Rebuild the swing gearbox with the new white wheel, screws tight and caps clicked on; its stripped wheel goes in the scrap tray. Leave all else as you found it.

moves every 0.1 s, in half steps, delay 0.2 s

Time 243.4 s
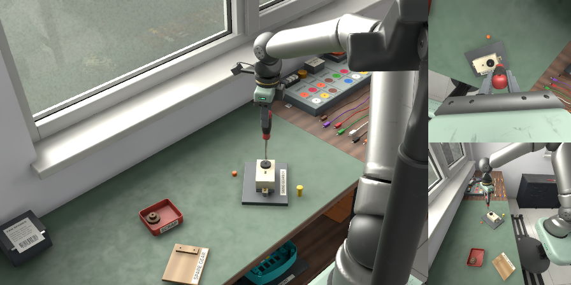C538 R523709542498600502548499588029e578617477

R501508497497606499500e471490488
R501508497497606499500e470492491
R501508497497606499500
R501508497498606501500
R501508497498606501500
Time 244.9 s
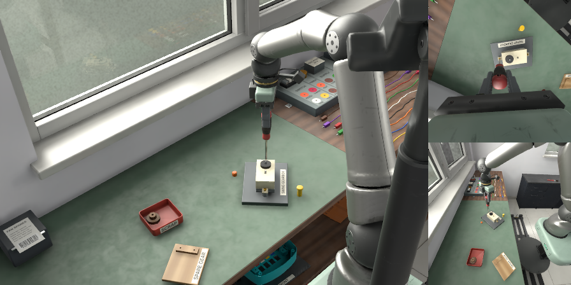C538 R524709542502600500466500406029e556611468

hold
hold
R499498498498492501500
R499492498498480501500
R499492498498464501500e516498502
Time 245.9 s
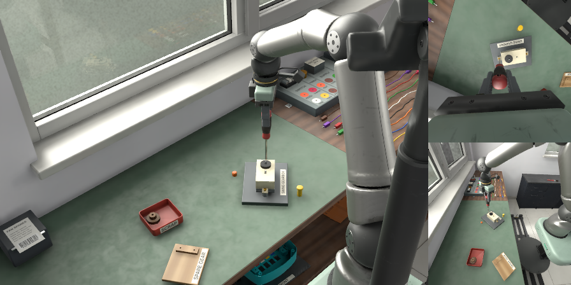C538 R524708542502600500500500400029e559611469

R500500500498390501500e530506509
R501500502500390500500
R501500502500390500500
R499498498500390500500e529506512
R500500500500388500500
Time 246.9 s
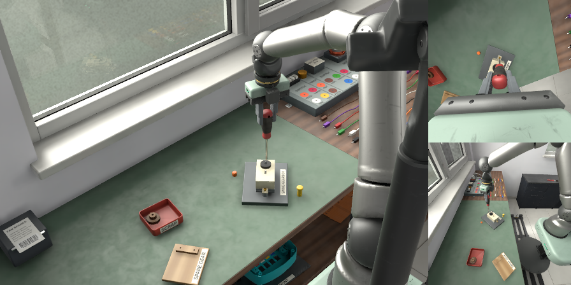C538 R524708542499600501578500562029e575615475

R500500500500388500500
R500500500500388500500
R499500498500390500500e533526523
R500500500500390500500
R500500500500390500500
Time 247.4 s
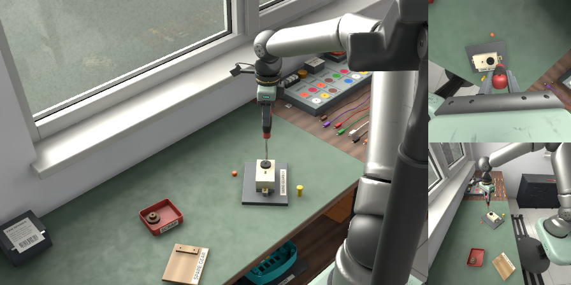C538 R523708542498600500483500599029e584621480

R499500498500394500500e529532523
R500500500500412500500
R500500500500436500500
R499500498500466500500
R500500500
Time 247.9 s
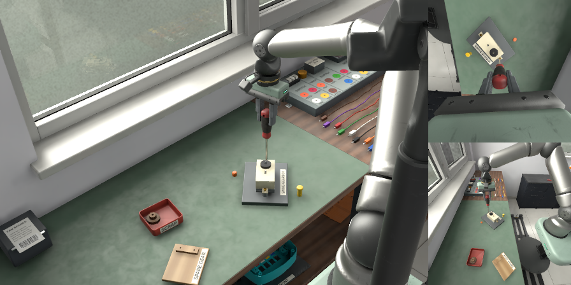C538 R523708542499600498413500549029e591629486

hold
R500500500500500500500
hold
R500500500
R500502500
R500508500
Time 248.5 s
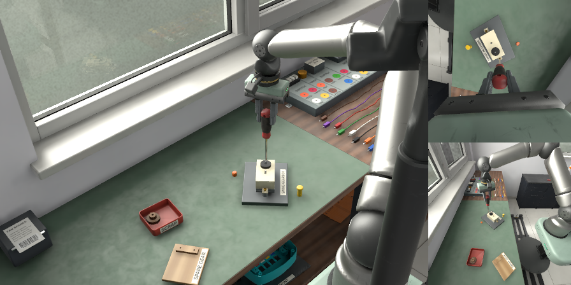C538 R523708542499600498411500545029e591629486

R500512500500504500500
R500508500500524500500
R500506500500550500500e491490493
R500506500500580500500
R500506500500604500500
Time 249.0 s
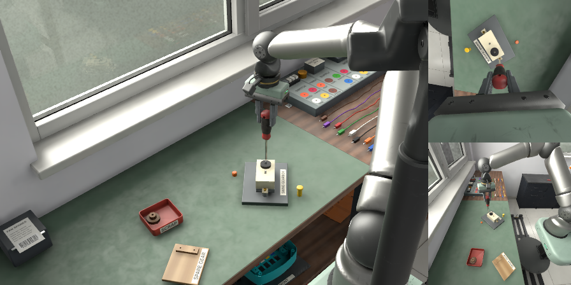C538 R523709542499600499421500561029e590628485

R500506500500612500500e470470480
R500506500499614498500
R500506500497614499500
R500506500499614498500
R502506499500616500500e466480481
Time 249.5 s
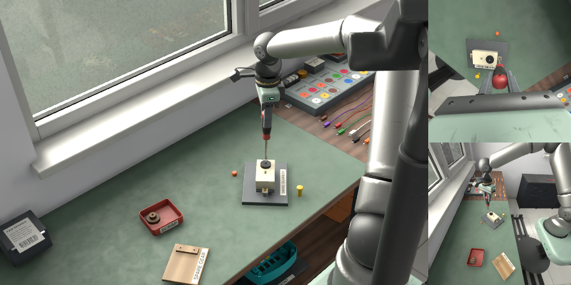C538 R523710542498600501513500599029e582619479

R502506499498616501500
R502506499498614501500
R499506498497614499500
R499506498497614499500e468490490
R501506497497614499500
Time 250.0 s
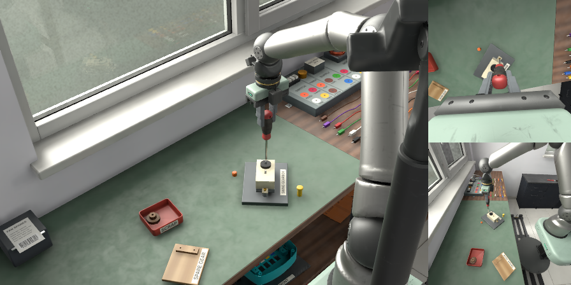C538 R524710542499600502594500534029e572614474

R501506497498614501500
R500506496498614501500
R498506496498614501500e474498495
R498506496498614501500
R499506498498614501500
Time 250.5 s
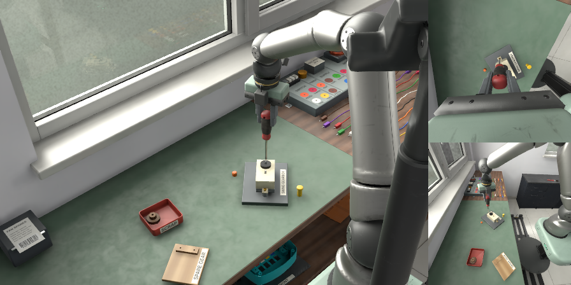C538 R524710542502600502566500425029e564612470

R499506498498614501500
R497506499498616501500e480500498
R497506497498612501500
R497506499498590501500
R499506498501566502500
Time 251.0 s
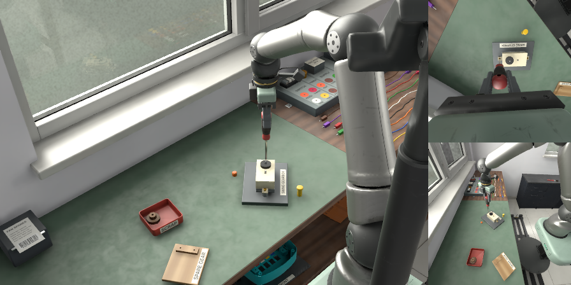C538 R524710542502600499467500405029e557611469

R499506498501536502500
hold
R497506499498502501500
hold
hold
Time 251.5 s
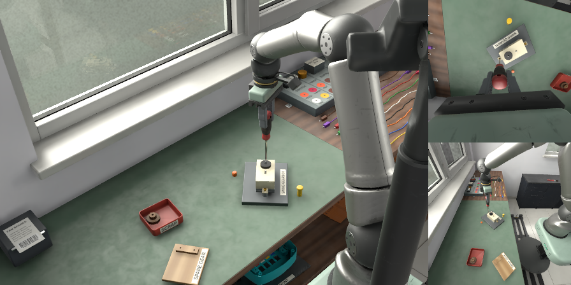C538 R524710542502600499447500415029e555611468

R499498498498492501500
R499492498498480501500
R499492498499464503500
R500496500501446502500
R501498502500422500500e520502507
R500498500500400500500
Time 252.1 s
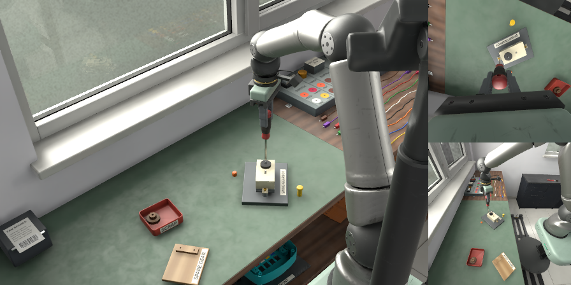C538 R524709542501600500472500404029e556611468

R501500502500392500500
R498500501500390500500
R500500500500390500500e528504510
R500500500500390500500
R501500502500388500500
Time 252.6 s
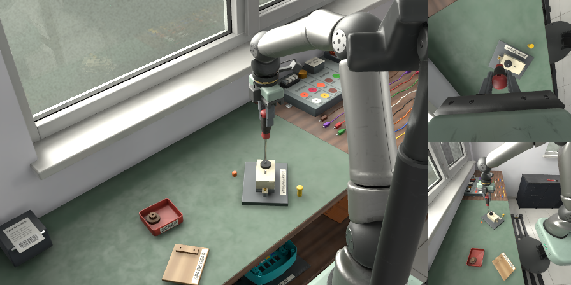C538 R524709542501600501567500426029e563611470

R498500501500388500500
R500498500500390500500e531510513
R500500500500390500500
R500500500500390500500
R498500501500388500500
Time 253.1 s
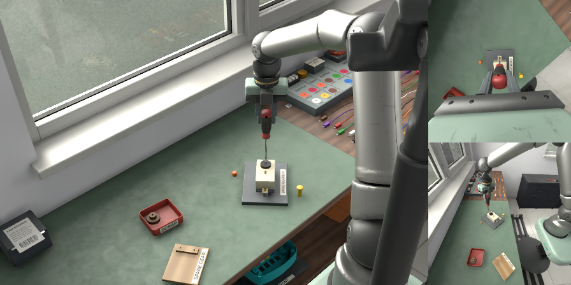C538 R523709542500600502599500513029e571613473

R500500500500388500500e536518520
R500500500500390500500
R500500500500390500500
R500500500500390500500e535524522
R500500500500390500500
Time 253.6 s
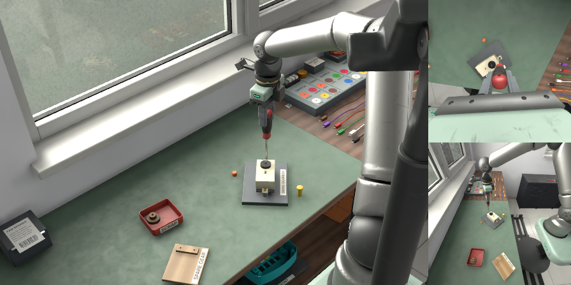C538 R523709542498600501536500593029e580618478

R499500498500388500500
R499500498500390500500e531532524
R502500499500394500500
R500500500500412500500
R499500498500436500500
